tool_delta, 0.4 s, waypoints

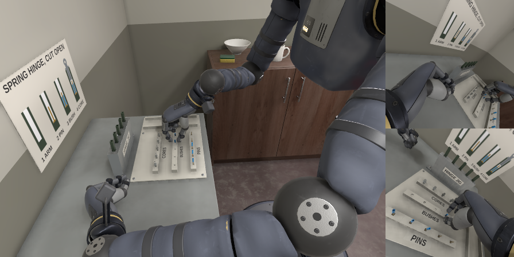R -75 473 611, -9 100 0, -100 -9 -4, 4, tips 15 33 125, 16 60 125, 6 44 74, -10 40 66, -21 39 59. L -184 432 396, 31 34 89, 94 0 -33, 0, tips 14 -39 123, 22 -48 125, 4 -49 125, -12 -51 122, -28 -53 110. Base. Camera 499, -2 58 81, 100 3 0

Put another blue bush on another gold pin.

R500500500500500500496t500510500i500492500m500500500r500500499l500500500 L500500500t501497500i501498500m500500499r500500500l500500500 B500500500
